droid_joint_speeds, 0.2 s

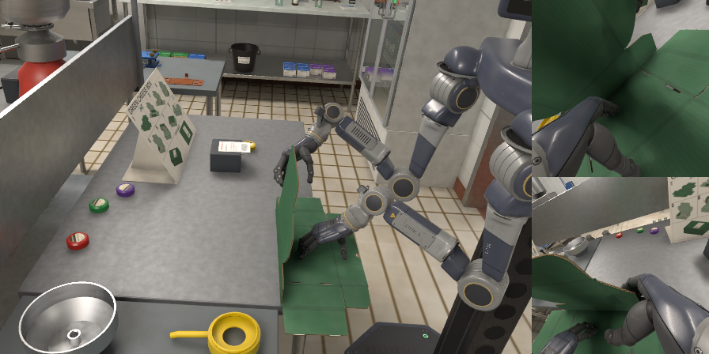R joints -19 21 40 101 34 -94 17, 498 -121 161, -6 80 -60, 97 -9 -21, 67, tips 15 5 125, 21 86 126, 4 88 125, -12 88 122, -28 90 109. L joints 5 2 -41 104 -17 -73 30, 410 25 18, -1 0 -100, -99 11 1, 96, tips 15 12 123, 21 -105 125, 5 -105 125, -13 -107 122, -28 -104 102. Torso joints 610. Base. Camera 588 966 840, 0 -85 -53, -100 -3 6

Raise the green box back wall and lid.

[-0.17, -0.86, 0.10, 0.56, 0.61, 0.43, -0.53, 0.31, 0.000, 0.000, 0.000, 0.000, 0.005, -0.002, 0.000, 0.000, 0.000, 0.000, 0.000, 0.000, 0.000, 0.000, 0.000, 0.00, 0.00, 0.00, 0.00, 0.00, 0.00, 0.00, 0.00, 0.000, 0.000, 0.000, 0.000, 0.000, 0.000, 0.000, 0.000, 0.000, 0.000, 0.000, 0.000, 0.000, 0.000, 0.000, 0.000, 0.000, 0.000, 0.00]
